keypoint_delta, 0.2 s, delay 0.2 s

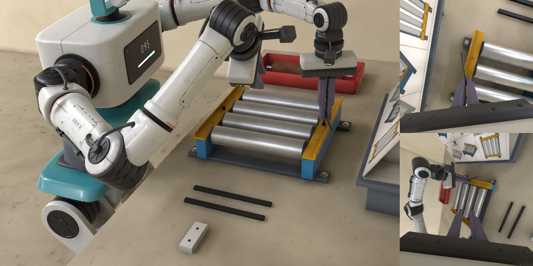R 91 454 981, 22 71 67, -22 71 -67, 22. L 273 644 1136, 0 100 0, -100 0 4, 4. Base. Camera 755, -4 51 86, 100 8 0

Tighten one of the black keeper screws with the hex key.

R500500500 L500507500505499497496499502 B500500500
